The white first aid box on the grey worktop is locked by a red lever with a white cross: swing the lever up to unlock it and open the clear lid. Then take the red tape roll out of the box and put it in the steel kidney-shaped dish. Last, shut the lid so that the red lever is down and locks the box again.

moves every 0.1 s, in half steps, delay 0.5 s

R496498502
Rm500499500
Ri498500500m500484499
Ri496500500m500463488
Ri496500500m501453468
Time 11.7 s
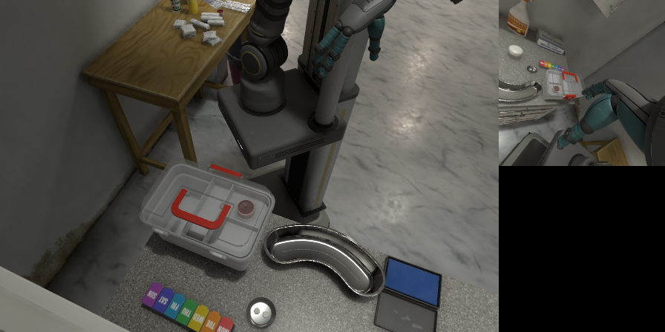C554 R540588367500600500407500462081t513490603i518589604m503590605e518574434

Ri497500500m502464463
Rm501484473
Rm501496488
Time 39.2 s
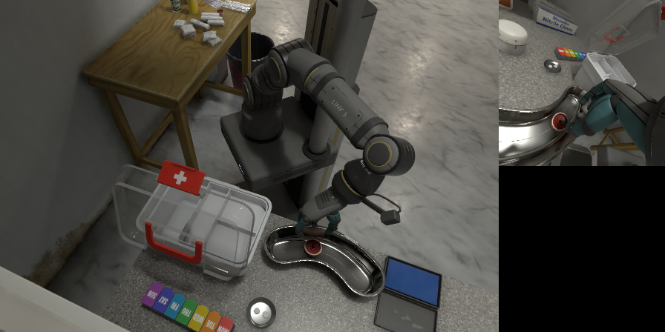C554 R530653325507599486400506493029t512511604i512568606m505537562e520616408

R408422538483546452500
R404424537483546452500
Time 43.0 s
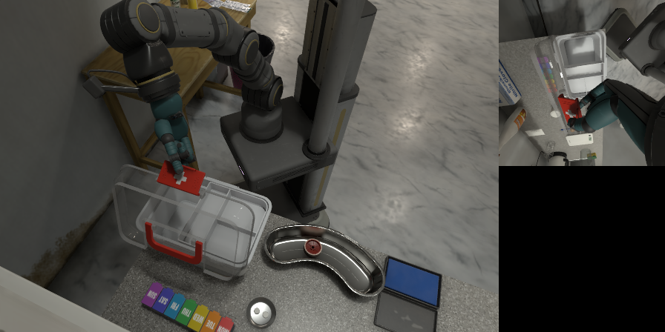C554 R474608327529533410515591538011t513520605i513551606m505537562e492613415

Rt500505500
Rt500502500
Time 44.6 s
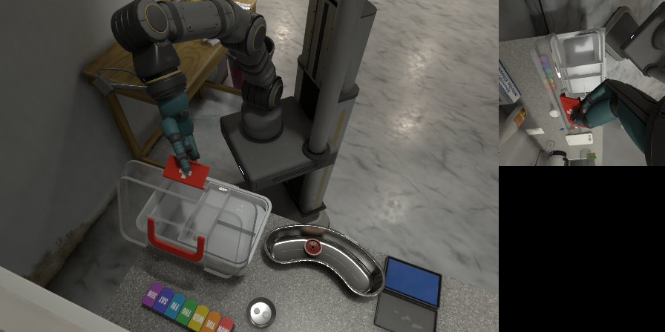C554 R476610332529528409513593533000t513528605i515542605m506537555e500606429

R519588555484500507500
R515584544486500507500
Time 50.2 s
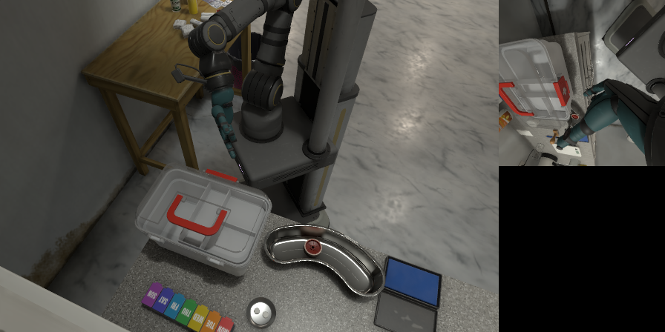C554 R489631366526515404507598517061t513489603i513589604m506537562e523610470

hold
hold
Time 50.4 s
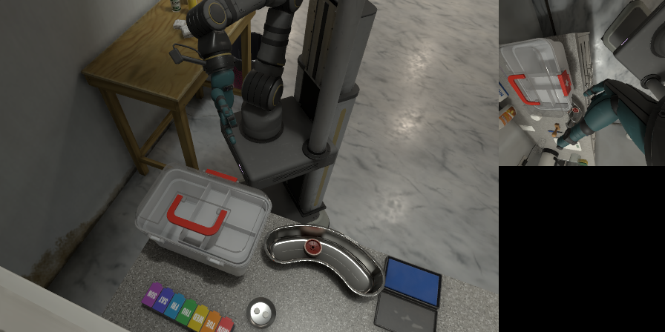C554 R490623367526515404507598517061t513489603i513589604m506537562e523610470

hold
hold
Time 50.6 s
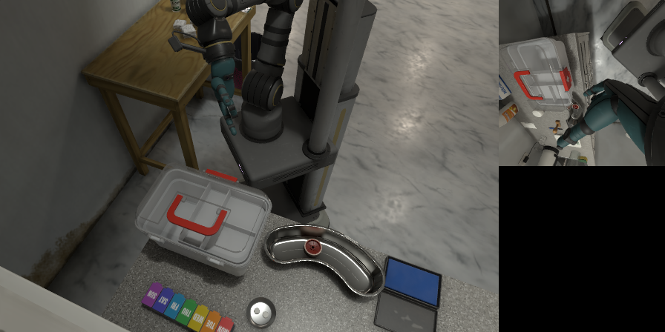C554 R490619368526515405507598517061t513489603i513589604m506537562e523610469

hold
hold
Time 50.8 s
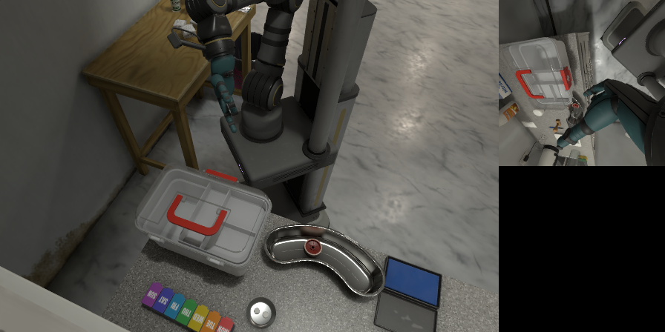C554 R490619368526515405507598517061t513489603i513589604m506537562e523610469

hold
hold
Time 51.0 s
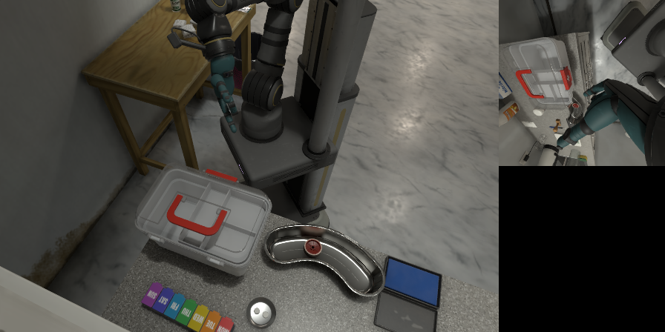C554 R490619368526514405507598517061t513489603i513589604m506537562e523610469

hold
hold
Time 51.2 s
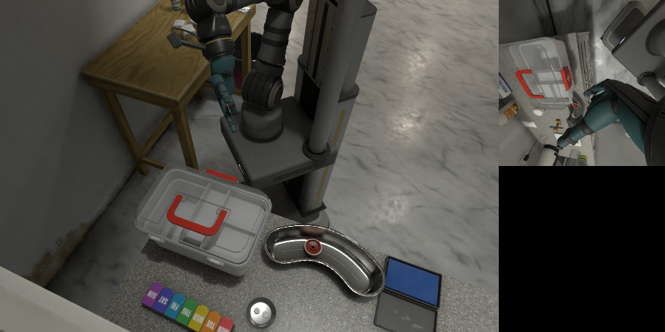C554 R490619368526514405507598517061t513489603i513589604m506537562e523610469

hold
hold
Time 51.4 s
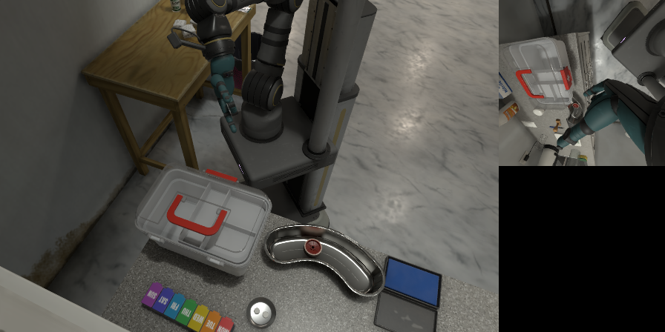C554 R490619368526514405507598517061t513489603i513589604m506537562e523610469

done
